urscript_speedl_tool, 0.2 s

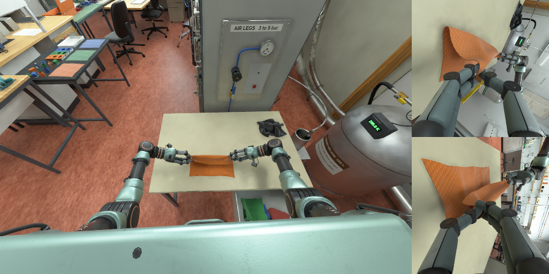R 149 732 364, -88 47 -1, -47 -88 8, 0, tips 0 -5 146, 12 -1 145, -12 6 149. L -90 717 351, 88 48 4, 45 -85 28, 0, tips 0 4 145, 12 -1 147, -12 -3 147. Base. Head -3 55. Camera 1588, 0 82 57, 100 0 0

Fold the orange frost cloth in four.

speedl(in_tool([0.057, -0.053, 0.017, 0.00, 0.05, -0.03]), a=5) # right
rq_move(255) # right
set_thumb([0.000, 0.000, 0.000]) # right
set_index([0.000, 0.000, 0.000]) # right
set_middle([0.000, 0.000, 0.000]) # right
speedl(in_tool([-0.068, -0.077, 0.032, 0.02, -0.09, 0.21]), a=5) # left
rq_move(255) # left
set_thumb([0.000, 0.000, 0.000]) # left
set_index([0.000, 0.000, 0.000]) # left
set_middle([0.000, 0.000, 0.000]) # left
set_base([0.000, 0.000, 0.00])
set_head([0.00, 0.00])
